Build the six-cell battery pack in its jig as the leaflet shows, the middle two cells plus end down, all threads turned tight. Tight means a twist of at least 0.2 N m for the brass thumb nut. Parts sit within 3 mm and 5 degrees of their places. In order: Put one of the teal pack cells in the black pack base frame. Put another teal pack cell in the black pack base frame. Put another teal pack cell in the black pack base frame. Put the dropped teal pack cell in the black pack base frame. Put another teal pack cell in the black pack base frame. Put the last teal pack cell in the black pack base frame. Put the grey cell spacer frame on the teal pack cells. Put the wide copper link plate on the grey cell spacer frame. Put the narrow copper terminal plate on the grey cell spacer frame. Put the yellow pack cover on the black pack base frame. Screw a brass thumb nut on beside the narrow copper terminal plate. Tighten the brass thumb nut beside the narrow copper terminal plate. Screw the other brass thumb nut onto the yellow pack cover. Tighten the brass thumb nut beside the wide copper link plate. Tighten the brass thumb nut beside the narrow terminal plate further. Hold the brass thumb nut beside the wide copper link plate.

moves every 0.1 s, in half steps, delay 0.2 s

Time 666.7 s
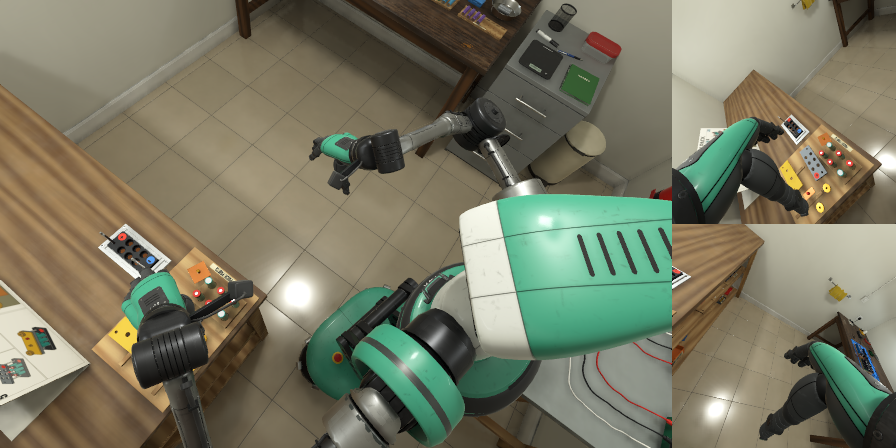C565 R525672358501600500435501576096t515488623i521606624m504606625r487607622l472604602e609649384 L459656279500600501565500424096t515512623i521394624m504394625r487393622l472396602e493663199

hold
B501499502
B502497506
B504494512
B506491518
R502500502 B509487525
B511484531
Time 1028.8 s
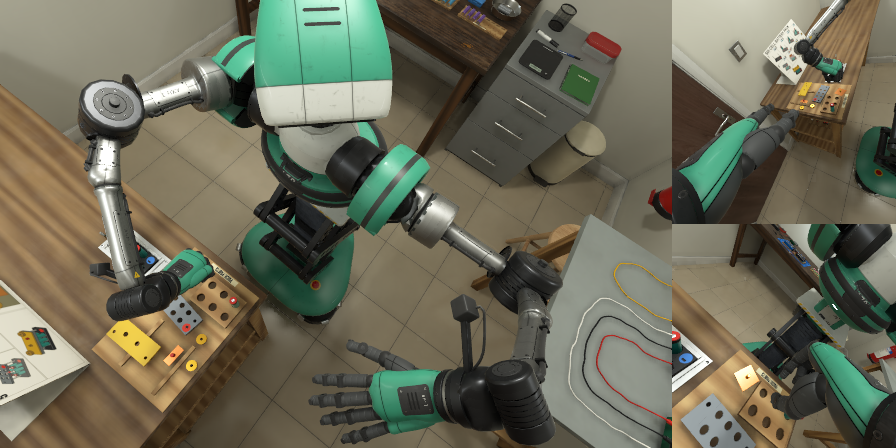C565 R452704301501600500544500590013t515527625i515567626m506544574r490540566l478539560e424633353 L541644251504598519597491524049t569413587i534354593m506343598r477353595l451377582e613645289

R562536465500496498500e534564463
R529540482e511558482
R507532495e499538494
R498516500
hold
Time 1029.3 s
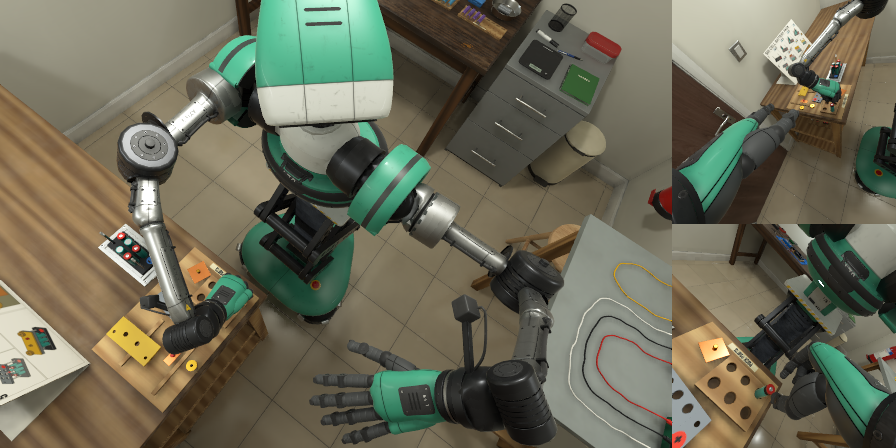C565 R471711291501600501541498591013t515527625i515567626m506544574r490540566l478539560e436645342 L541644250504598519597492524049t569413587i534354593m506343598r477353595l451377582e613645289

hold
hold
R500516500500500502500e498514502
R500530502e493532503
R500532502e496532501
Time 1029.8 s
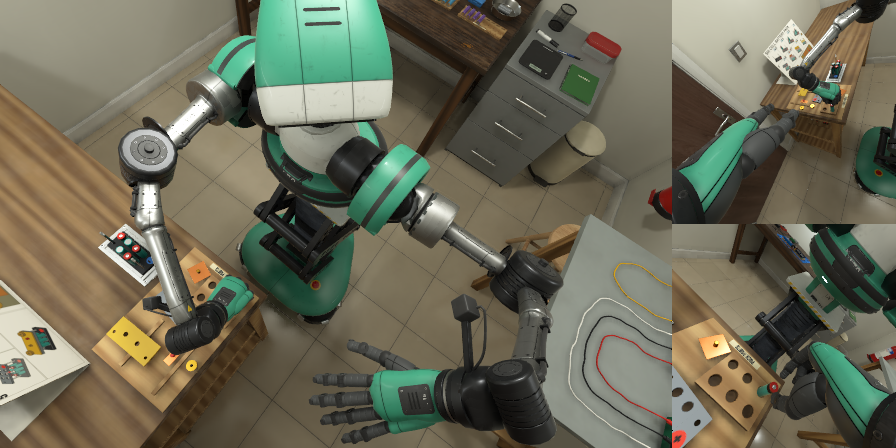C565 R471713291501600501541499591013t515527625i515567626m506544574r490540566l478539560e436648342 L541644251504598519597492524049t569413587i534354593m506343598r477353595l451377582e613645289

R498524500e498524502
R500514500e500514500
hold
hold
hold
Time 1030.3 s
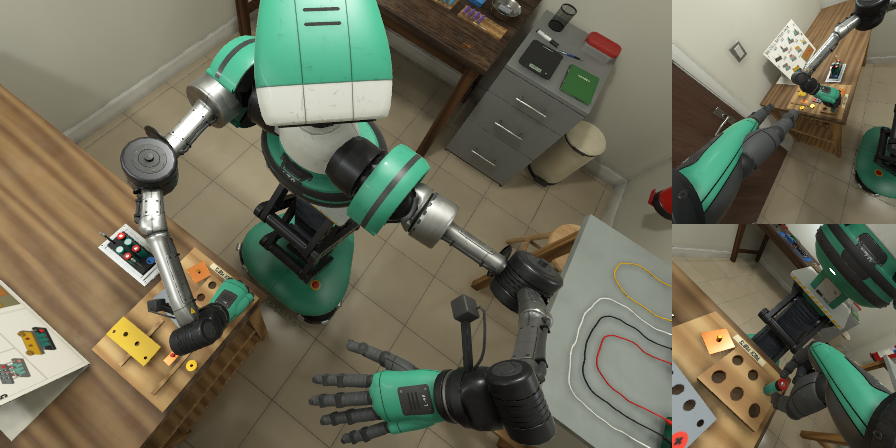C565 R470719291501600501541499591013t515527625i515567626m506544574r490540566l478539560e435653341 L541644251504598519597492524049t569413587i534354593m506343598r477353595l451377582e613644289

Rt500506500i501494500
hold
Ri501494500
Rt499505500i500494500
Rt500503499i500495499
Rt501508497i501492497m500500498r500500498l501501498
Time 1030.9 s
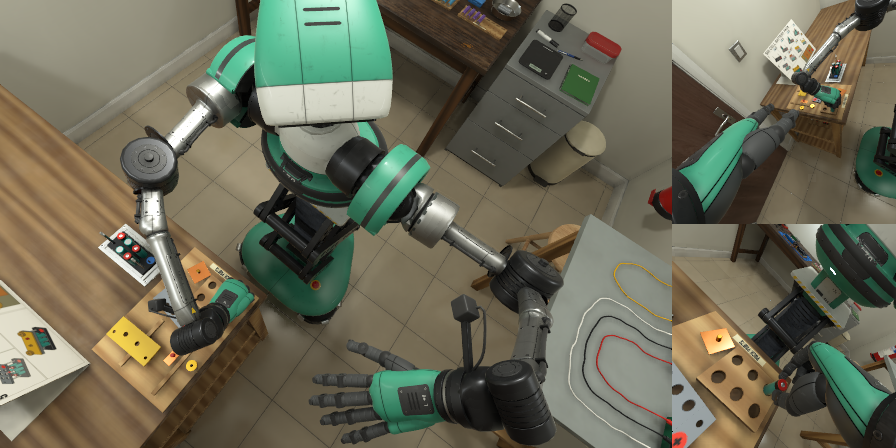C565 R471719291501600501541499591006t515531625i516562626m506544574r490540566l478539560e435653342 L541644251504598519597492524049t569413587i534354593m506343598r477353595l451377582e613644289

Rt502512496i502488495m500500497r500500497
Ri502489496l501500497
R500490500t501512496i502489496m500500497r500500497l501500497
R500474500m500500497r500500497e493502505
R500450502498498500500m500500497r500500497l500500498e489500504
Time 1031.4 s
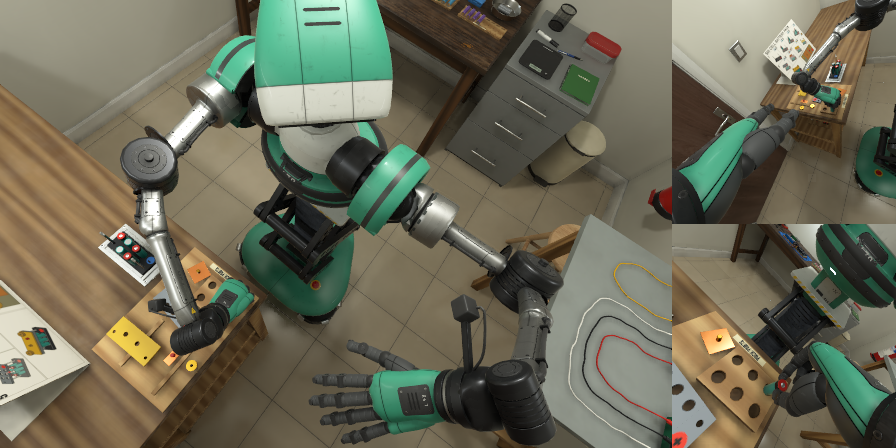C565 R470719291501600501541499591005t515532624i516560625m506544572r490540564l479539557e435653342 L541644251504598519597492524049t569413587i534354593m506343598r477353595l451377582e613644289

R495426503500496500500t501512497m500500497r500500497l500500498e491486507
R485408508500492500500e491460507
R469406515500488500500m500500497r500500497l500501498e486440514
R447420526500486500500e476432524
R426440535500486500500m500500497r500501498l500501498e463440539
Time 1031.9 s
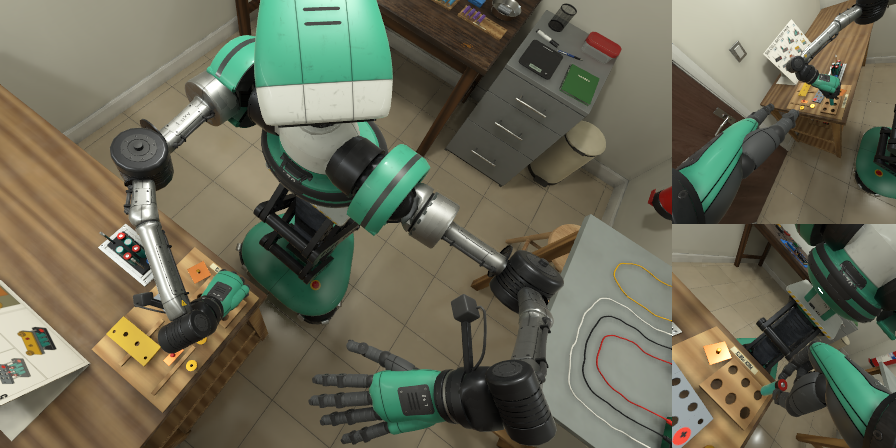C565 R468702292501600500537500593005t515533624i516560625m507544567r491540560l479540554e433650343 L541644251504598519597492524049t569413587i534354593m506343598r477353595l451377582e613644289

R411464540502484500500e460450546
R402484545502484500500m500501497e456470548
R400496545502482500500r499501499l500501499e462470549
R400502545502480500500e472458550
R402502545502480500500e483450546
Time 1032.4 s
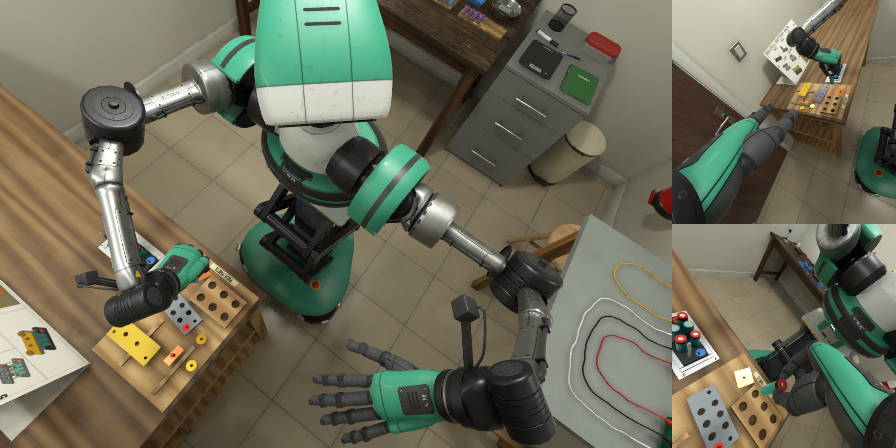C565 R447691302501600500524500597005t515533624i516561625m507545563r491541557l479541552e423636353 L541644251504598519597492524049t569413587i534354593m506343598r477353595l451377582e613645289

R402502545500478502500r500502499e479466545
R400504545500478502500e473486544
R400506545502478500500
R400504545502478500500
R400504545500478502500
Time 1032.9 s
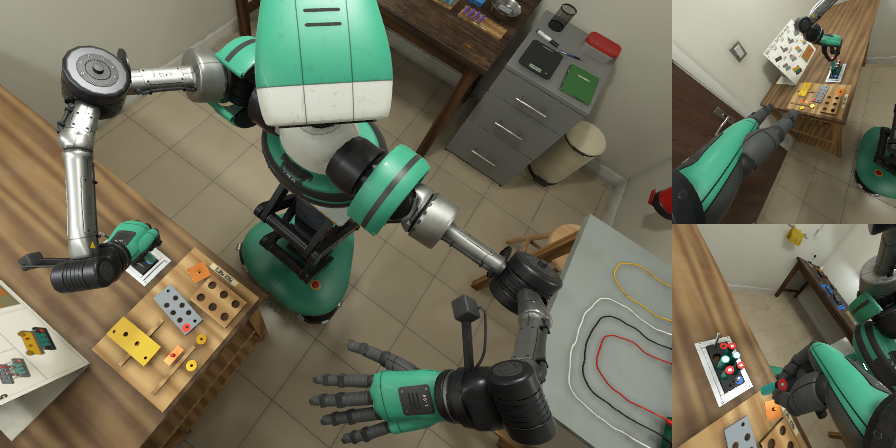C565 R421692313501600500505500600005t515533624i516561625m507545562r490543556l478542551e416627366 L541644251504598519597492524049t569413587i534354593m506343598r477353595l451377582e613645288

R406510542500480502500
R415522539502484502500
R437534528502488502500
R466540513500492502500e493510507
R489532502
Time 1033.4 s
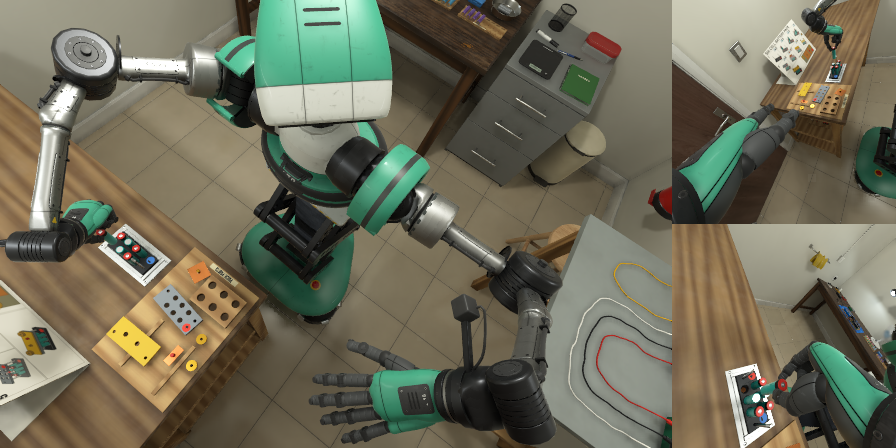C565 R397695324502600501488499599005t515533624i516561625m507545562r490543556l478542551e409629378 L541644251504598519597492524049t569413587i534354593m506343598r477353595l451377582e613645289

R500514500500498502500
hold
hold
hold
R500516502
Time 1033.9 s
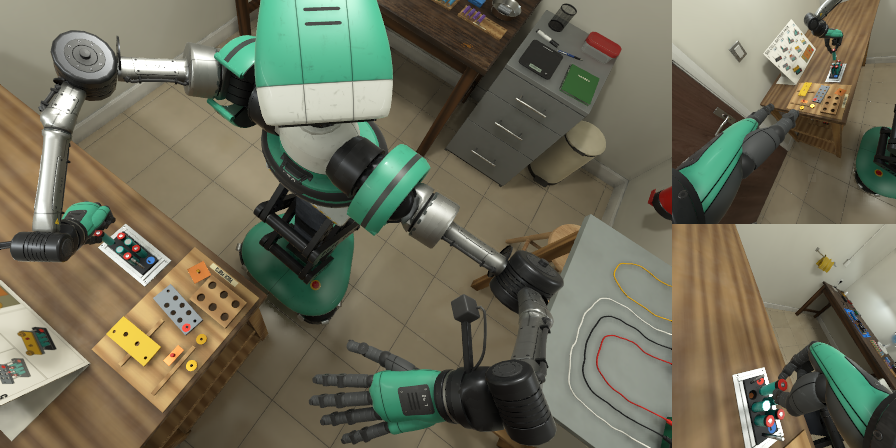C565 R394701325501600500485500599005t515533624i516561625m507545562r490543556l478542551e407631379 L541644251504598519597492524049t569413587i534354593m506343598r477353595l451377582e613645289

R500536502498500500500
R500558502498500498500
R498566500
R498556500498500500500
R500540502t502512497
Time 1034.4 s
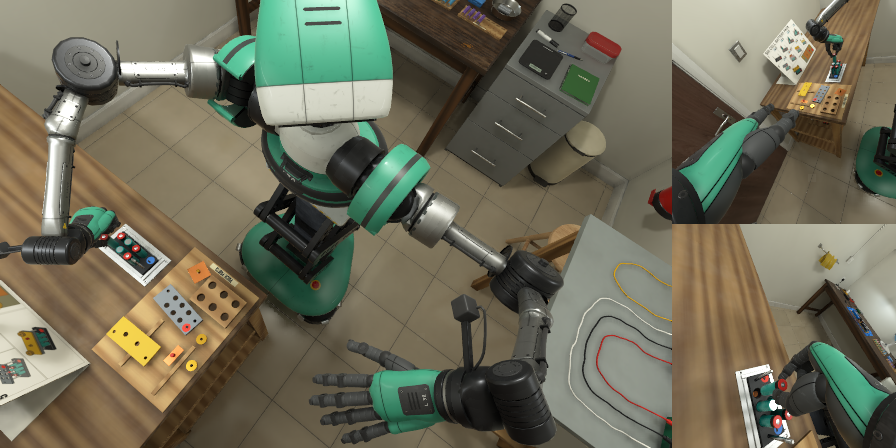C565 R394711325502600500485500599005t515533624i516561625m507545562r490543556l478542551e406636377 L541644251504598519597492524049t569413587i534354593m506343598r477353595l451377582e613645289

R502528502
R502524502
R500514500
hold
hold
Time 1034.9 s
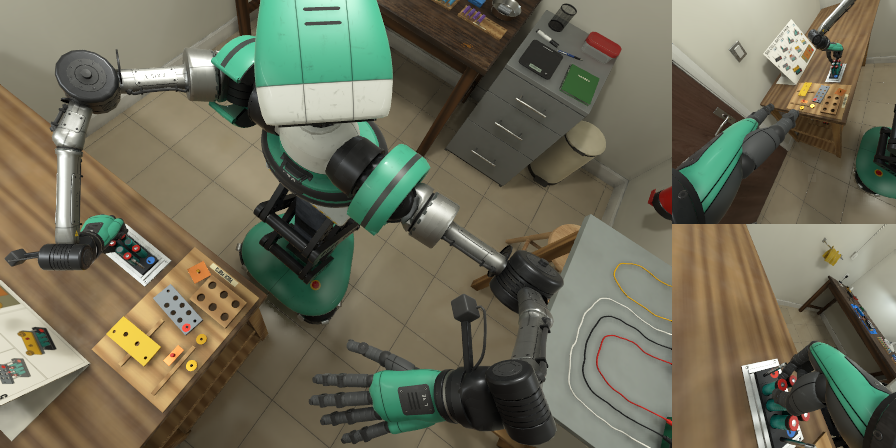C565 R394719325502600499485501599005t516533625i516561625m507545562r490543556l478542551e406639377 L541644251504598519597492524049t569413587i534354593m506343598r477353595l451377582e613644289

Rt502509497i501491497
Rt500503499i500497499
Rt500499500i500501500
Rt500499500i500501500
Rt500498500i500502500
Rt500497500i500502500
Rt500496500i500504500
Rt500496500i500503500m500500502r500499502l500499501
Rm500499507r500498504l501498503
Rt500499500i499500500m500498507r500499503l501498505
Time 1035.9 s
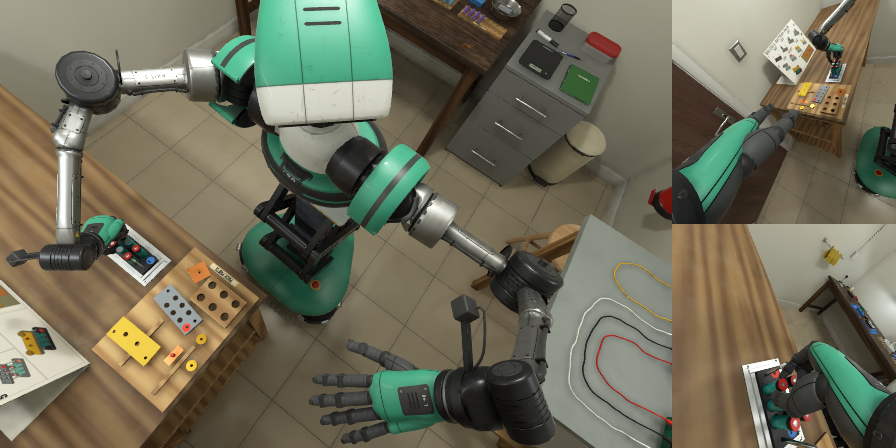C565 R394719325502600499485501599011t515529625i516565625m507545562r490543556l478542551e406639377 L541644251504598519597492524049t569413587i534354593m506343598r477353595l451377582e613645289

R500496500i499500500m500499508r500499506
R500484500m500499504r500499505
R500466500m500499503r500499505l500500502
R500446500m500500502r500500502
R500432500r500500502l500500502
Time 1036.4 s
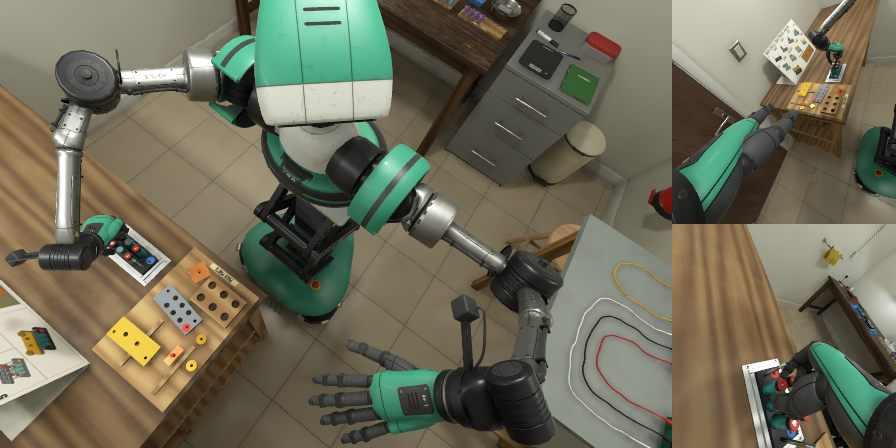C565 R394718325502600499485501599013t515527624i515567625m507543572r490541563l479539556e406639377 L541644251504598519597492524049t569413587i534354593m506343598r477353595l451377582e613645289

R502438500l500500502e507468509
R502454500m499501501
R500476500
hold
hold
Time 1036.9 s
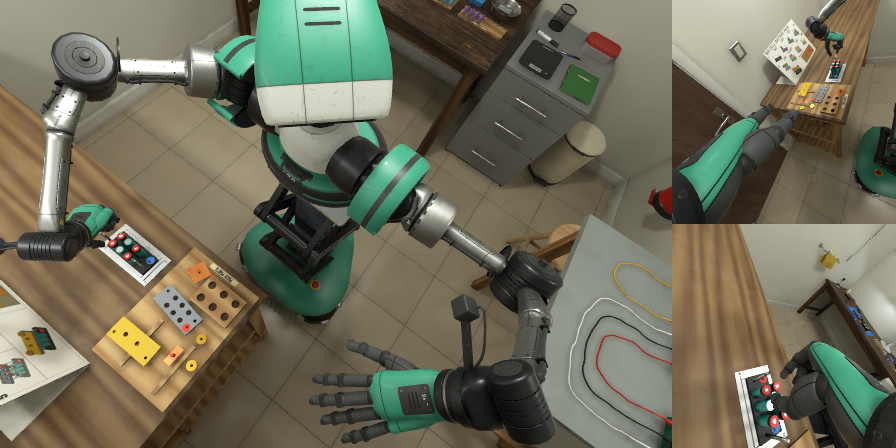C565 R394704325502600499485502599013t515527625i515567625m507543573r490540566l478539559e407632379 L541644251504598519597492524049t569413587i534354593m506343598r477353595l451377582e613645289

hold
R512496490500508500500t500495500i500505500
R526494476500518500500t500489500i500511500
R547498457502532500500t500484500i500516500
R566502440502544500500
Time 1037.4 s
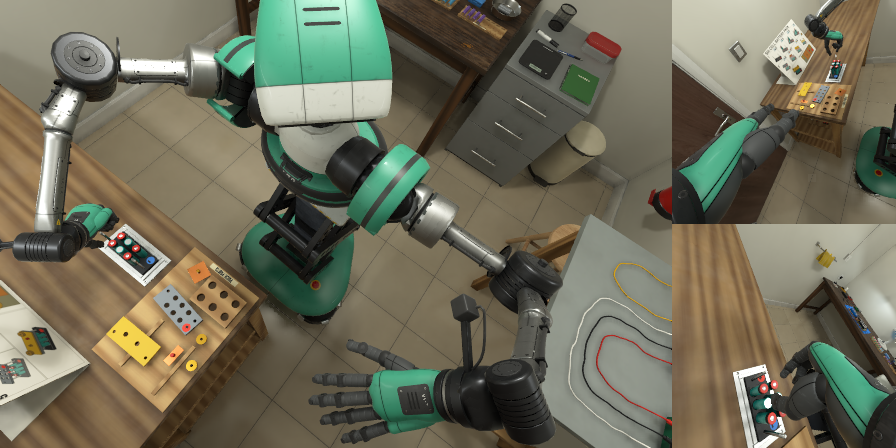C565 R397702323502600499491501600020t515523625i515571625m506544574r490540566l478539559e408632377 L541644251504598519597492524049t569413587i534354593m506343598r477353595l451377582e613645289

R580506428500552500500
R583506424500556500500
R585504424500556498500
R585506424500554498500
R580522428500548500500e546526441
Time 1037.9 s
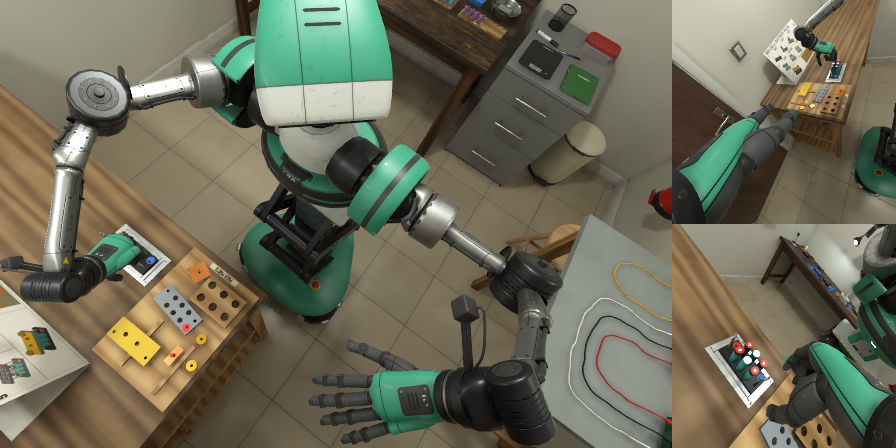C565 R414703307501600500531500595038t515510625i515583625m506544574r490540566l478539559e414637363 L541644250504598519597492524049t569413587i534354593m506343598r477353595l451377582e613645289

R572542432500540500500
R552566452498536500500
R531584473498530500500
R512574488498520500500
R503554496
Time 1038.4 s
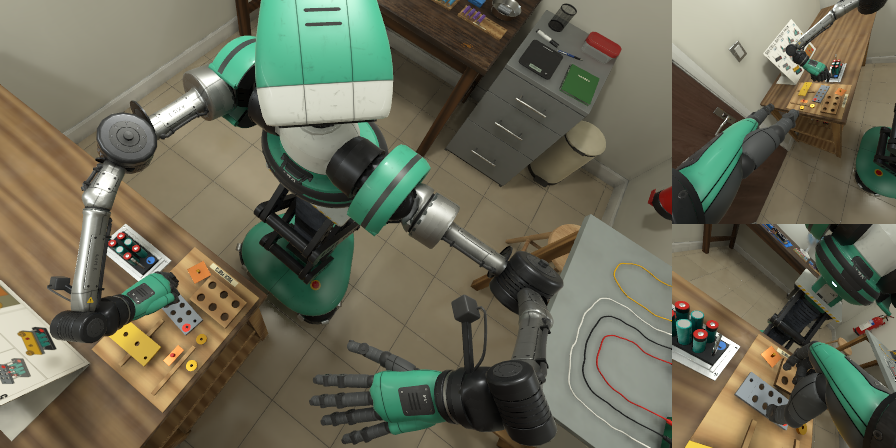C565 R433716291501600501567499575038t515510625i515583625m506544574r490540566l478539559e426649348 L541644250504598519597492524049t569413587i534354593m506343598r477353595l451377582e613645289

R498526500
hold
R500500500
hold
hold
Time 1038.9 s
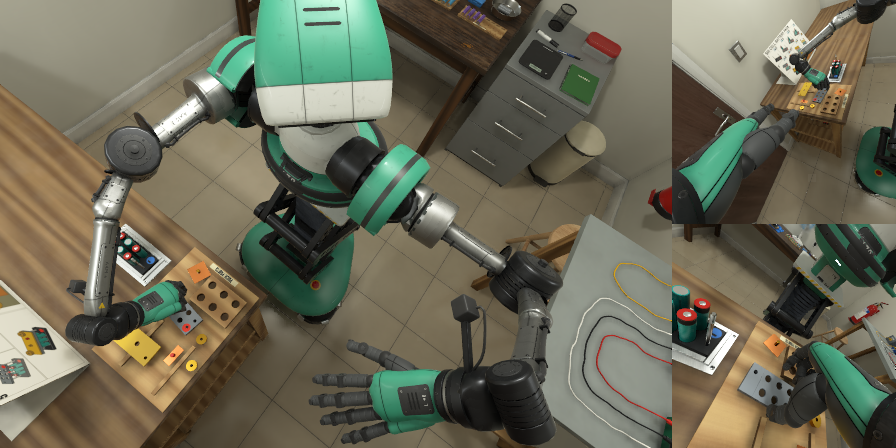C565 R433724290501600500569499572038t515510625i515583625m506544574r490540566l478539559e426653348 L541644251504598519597492524049t569413587i534354593m506343598r477353595l451377582e613645289

R498508502
R500518502
R500528502
R500530502
R500524500
R500516500
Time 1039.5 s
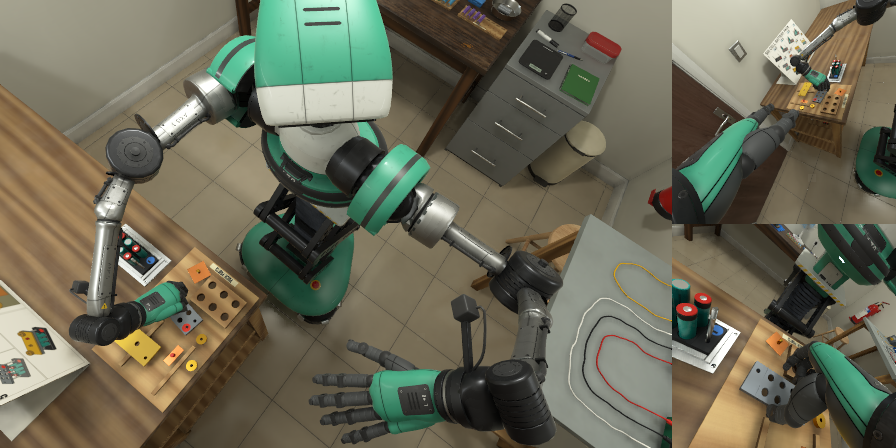C565 R433728291501600500569499572038t515510625i515583625m506544574r490540566l478539559e427656347 L541644251504598519597492524049t569413587i534354593m506343598r477353595l451377582e613645289

R502508500
R502504502
hold
R500500502
R502500502
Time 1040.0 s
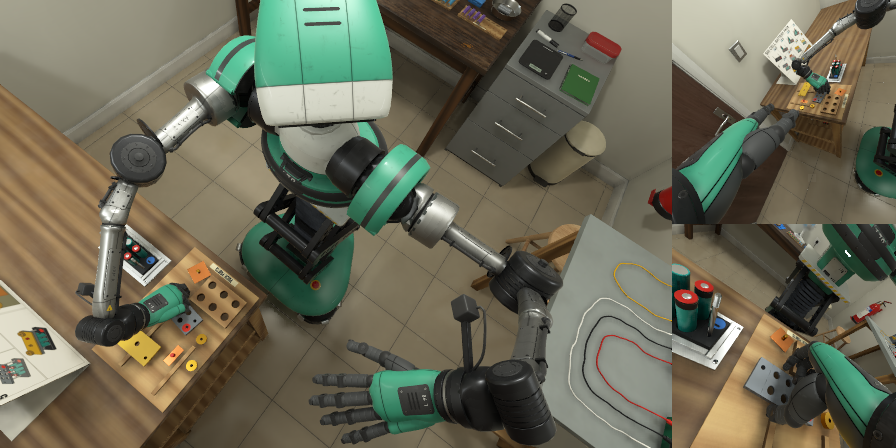C565 R433731291501600500569499572038t515510625i515583625m506544574r490540566l478539559e427657347 L541644251504598519597492524049t569413587i534354593m506343598r477353595l451377582e613645289

hold
hold
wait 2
R500500500t500507500i500495500
hold
Ri500495500
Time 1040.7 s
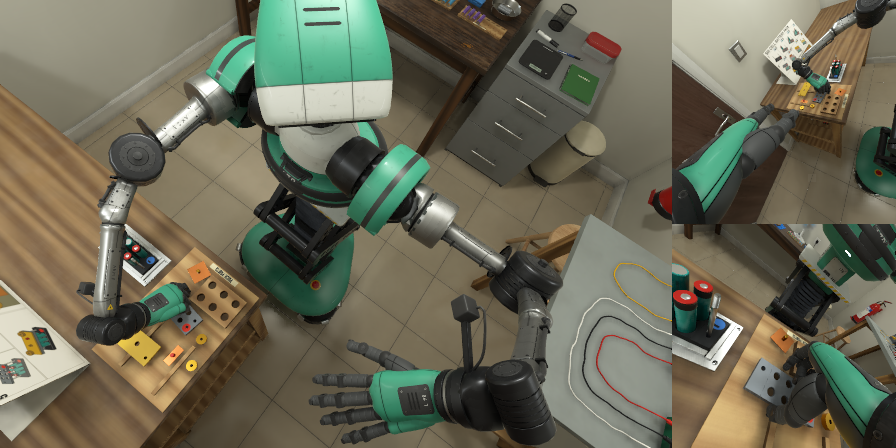C565 R433731291501600500569499572037t515511625i515583625m506544574r490540566l478539559e427657347 L541644251504598519597492524049t569413587i534354593m506343598r477353595l451377582e613645289

Rt500499500i500499500
Rt500507499i500491499m500500499r500500499
Rt501516497i502483497m501500497r500500497l501500498
Rt502524495i503477495
Rm500500497r500500497l501500497
R500490500t502524495i502477495m500500497r500500497
R500472500m500500497l500500498
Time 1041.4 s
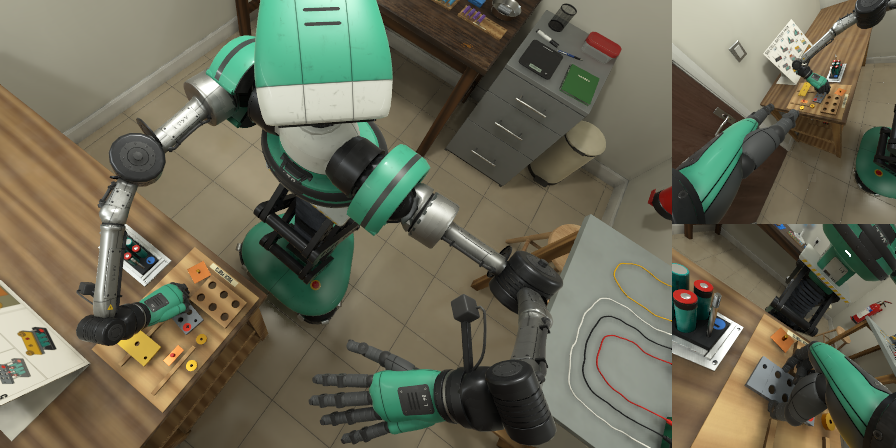C565 R434731291501600500569499572029t515516624i516578625m507544571r490540563l479539557e427657347 L541644251504598519597492524049t569413587i534354593m506343598r477353595l451377582e613645289

R500444500m500500497r500500497l500500498
R500418502
R500404502500494500500m500500497r500500497l500501498
R500402502500482500500
R495418507500466500500m500500497r500501498l500501498
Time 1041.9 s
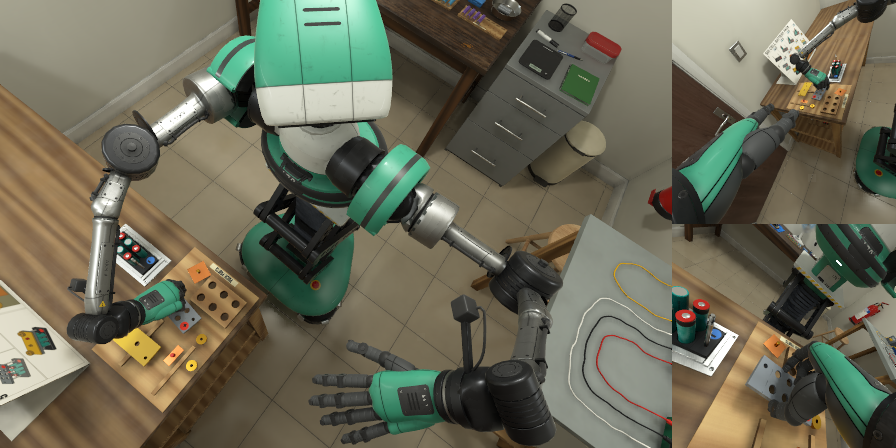C565 R433721291501600500569500572029t515517624i515578625m506544568r491540560l479540554e425651349 L541644250504598519597492524049t569413587i534354593m506343598r477353595l451377582e613645289

R490442513500446502500
R482466521502434502500e511468498
R475482528502428500500m500501498r499501499l500501499e503466507
R471494532502428500500
R473498530502430502500
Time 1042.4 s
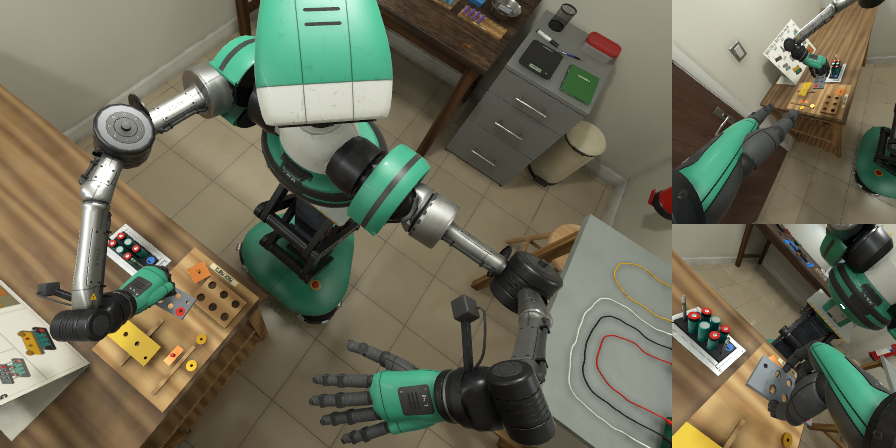C565 R431702294500600500533500594029t515517624i515578625m506544564r491541557l479541552e426638350 L541644250504598519597492524049t569413587i534354593m506343598r477353595l451377582e613645289

R476500524500430502500r500502499
R478500523500428500500
R478500523502428500500
R480502525502430502500
R480502525500430502500
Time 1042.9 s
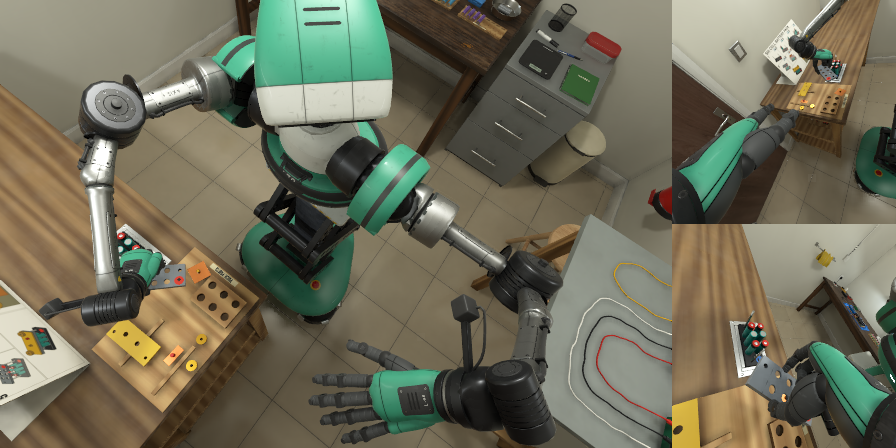C565 R424702300501600500475501597030t515517624i515578625m506545562r490543556l478542551e422633355 L541644251504598519597492524049t569413587i534354593m506343598r477353595l451377582e613645289

R480500523500430500500
R478498523500430500500e478470551
R478500525500430502500e477472557
R480500525500430502500e476476563
R480500523502430500500
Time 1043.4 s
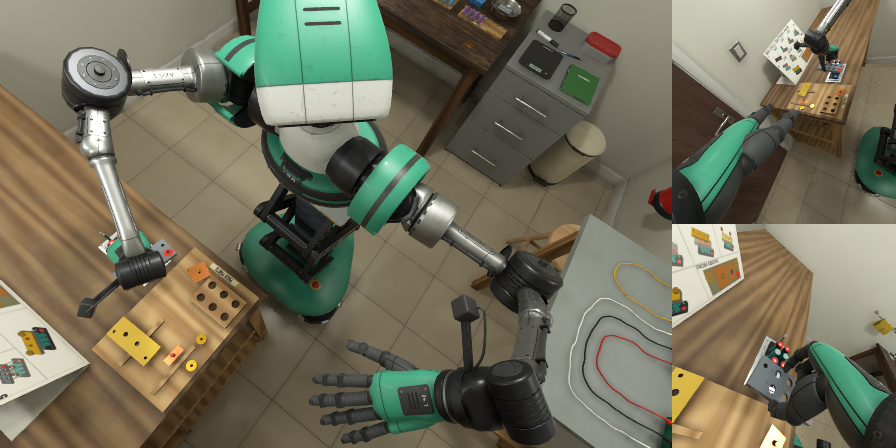C565 R419702306500600500422500562030t515517624i515578625m506545562r490543556l478542551e416626367 L541644251504598520597492524049t569413587i534354593m506343598r477353595l451377582e613645289

R478498523502430500500
R478500523500430500500
R478500525500430500500
R480500525500430500500e466530600
R480500525500430500500e465552608
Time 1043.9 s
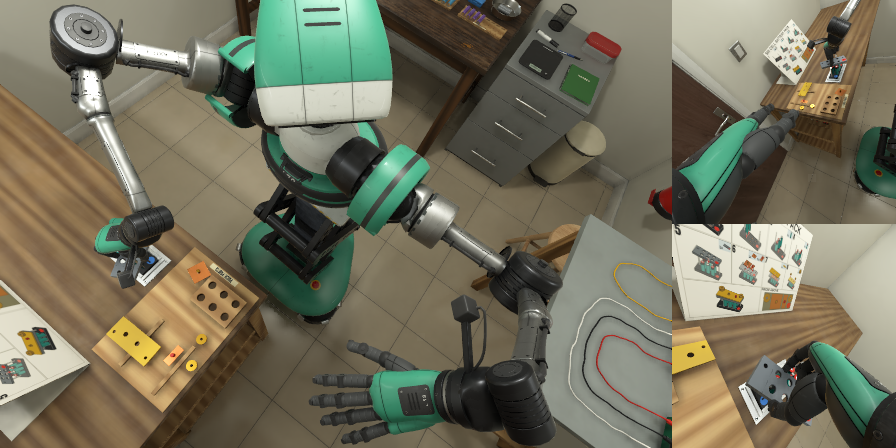C565 R413703312500600500400500503030t515517624i515578625m506545562r490543556l478542551e409622385 L541644250504598520597492524049t569413587i534354593m506343598r477353595l451377582e613645289

R478502525500430500500e472562611
R476502524500430500500e485562609
R476508526500434500500e496560603
R480512521500444500500e502552579
R488518512500460500500e504532551
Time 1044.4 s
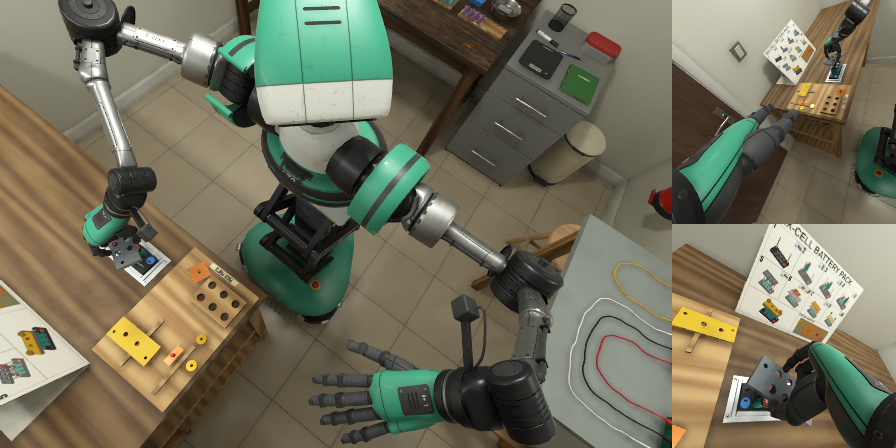C565 R407703319500600501418501443030t515517624i515578625m506545562r490543556l478542551e401634412 L541644251504598519597492524049t569413587i534354593m506343598r477353595l451377582e613644289

R495514505498476500500 Le502496502
R500508502500490500500
hold
R500500500500500500500
hold
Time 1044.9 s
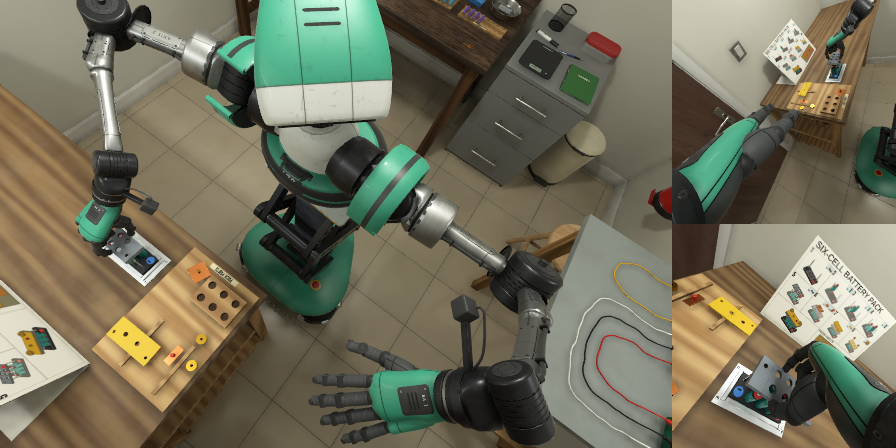C565 R404706322500600501441501420030t515517624i515578625m506545562r490543556l478542551e402641424 L541644251504598519597492524049t569413587i534354593m506343598r477353595l451377582e613644289

hold
hold
R502502498503500505500
R504506499505498507500
R504512499507496509500
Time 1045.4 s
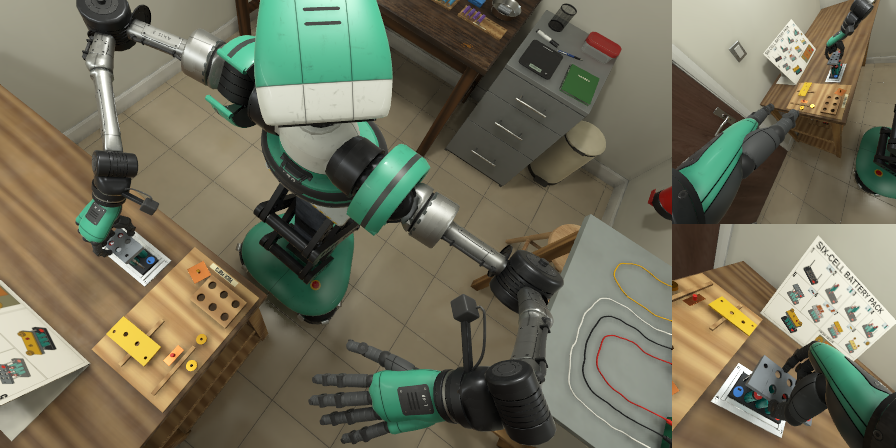C565 R404706322500600501441501420030t515517624i515578625m506545562r490543556l478542551e402641424 L541644251504598519597492524049t569413587i534354593m506343598r477353595l451377582e613644289

R502516498505498507500e494510487
R502522498e496516489
R500524500e495518495
R500526500e497514495
R498522500
